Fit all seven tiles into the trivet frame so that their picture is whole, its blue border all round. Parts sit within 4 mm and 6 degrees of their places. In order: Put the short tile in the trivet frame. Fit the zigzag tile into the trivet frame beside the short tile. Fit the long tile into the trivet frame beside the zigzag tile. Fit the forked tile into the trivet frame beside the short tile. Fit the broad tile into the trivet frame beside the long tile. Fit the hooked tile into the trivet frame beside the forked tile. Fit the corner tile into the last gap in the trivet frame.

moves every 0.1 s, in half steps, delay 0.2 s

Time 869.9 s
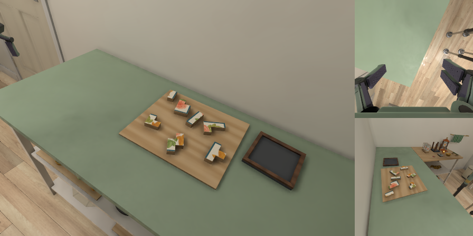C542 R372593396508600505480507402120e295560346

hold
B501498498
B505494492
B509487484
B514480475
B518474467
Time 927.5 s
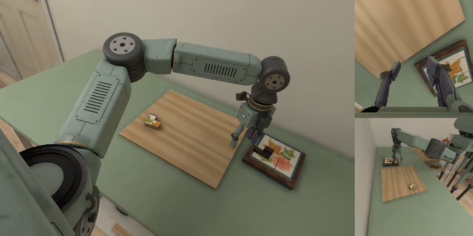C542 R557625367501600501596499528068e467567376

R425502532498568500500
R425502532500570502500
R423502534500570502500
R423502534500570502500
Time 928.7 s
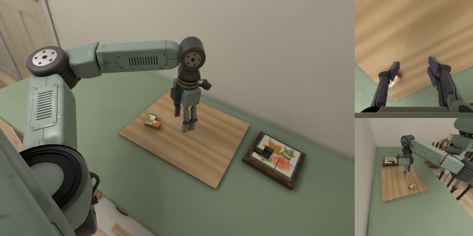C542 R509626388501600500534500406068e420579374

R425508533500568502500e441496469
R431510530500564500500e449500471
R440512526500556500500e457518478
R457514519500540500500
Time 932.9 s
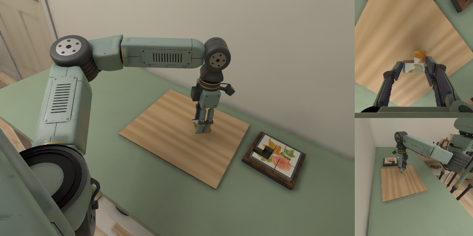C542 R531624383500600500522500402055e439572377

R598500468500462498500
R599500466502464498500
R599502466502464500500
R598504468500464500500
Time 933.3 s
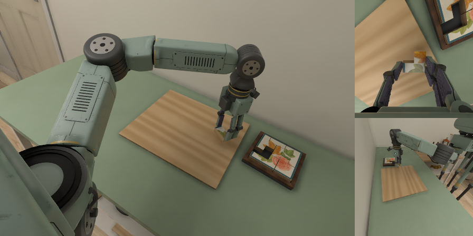C542 R551624377499600499548500412055e459569378

R598508468500462498500
R588510472502466498500
R578510474502470498500
R553512481502480500500
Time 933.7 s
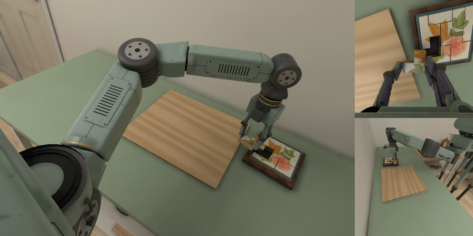C542 R574626369499600500571500430055e484569372

R533512489500486500500
R516510497
R504508499
R500506500
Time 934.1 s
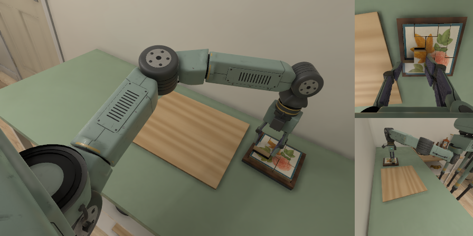C542 R583628366499600500579500438055e493570369

hold
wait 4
R500502502
R500504502
R500508500
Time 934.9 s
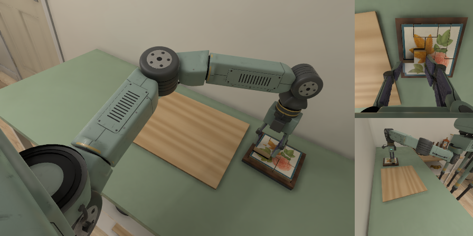C542 R583629366500600500579500438055e492570369

R500512500
R500512500
R500512500
R500512500
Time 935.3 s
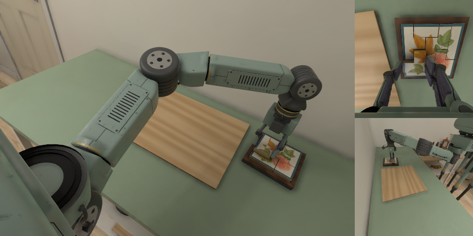C542 R583631367500600500579500438055e493571369

R500512500
R500508500
R500506500
hold
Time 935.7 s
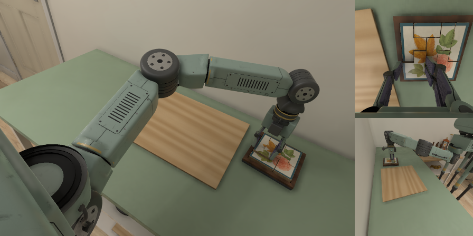C542 R583633367499600500579500438055e493572370

hold
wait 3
R500500500500500498510
R500500500500500498506
hold
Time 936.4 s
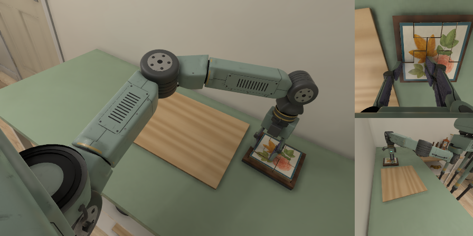C542 R583634367500600500579500438055e492573370

hold
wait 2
R500486500
R498468498
R495450497504500497500
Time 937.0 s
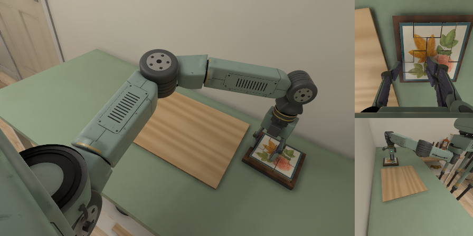C542 R583634367500600500579499438061e492572370

R491440496506500491540
R482438489511500482540e447472513
R470434484515500474540e427490525
R465436480518500470540e422508530
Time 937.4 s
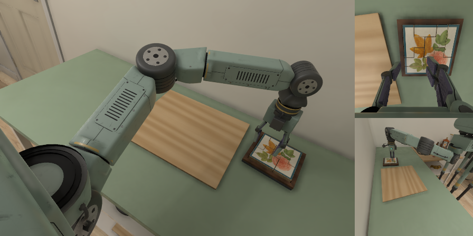C542 R582625366503600502579499438062e489568370

R465438480518500468540e421504524
R465444480518500466537e419490514
R465448480518500468500e422488510
R465452478518500468500e429502510
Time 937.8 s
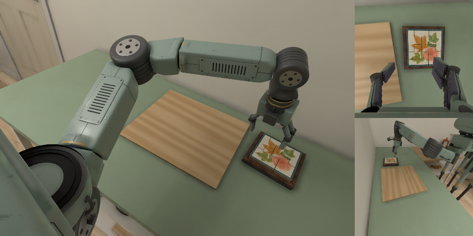C542 R575611362524596514577490438092e474567375

R465458480518500468500e437518513
R466464482518500468500e437520511
R468468482518500468500e440510504
R467474480516500470500e441508502
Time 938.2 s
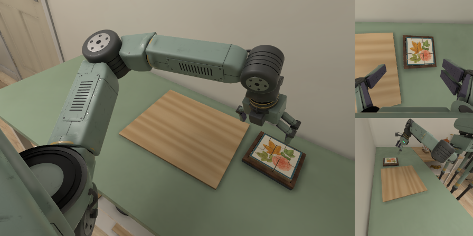C542 R567600358548583528573479435120e455568377

R472480483515500474500
R479488488511500482500
R488492492506500489500
R495496497
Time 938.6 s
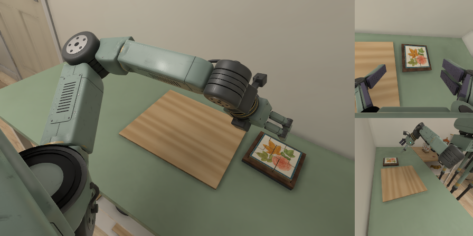C542 R561595354564567538568473432120e445569377

hold
hold
hold
hold
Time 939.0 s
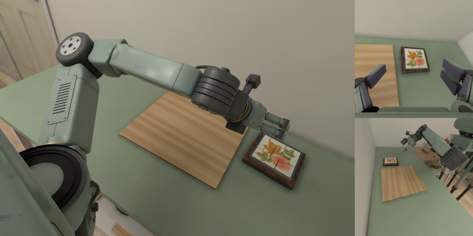C542 R560594353566564539567471432120e444570377

hold
hold
hold
hold
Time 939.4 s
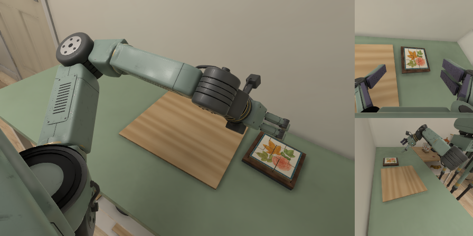C542 R560594353566564538567471432120e444570377

hold
hold
hold
hold
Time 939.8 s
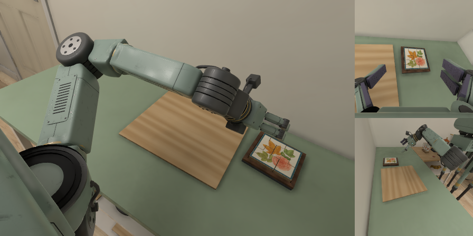C542 R560594353566564538567471432120e444570377

done
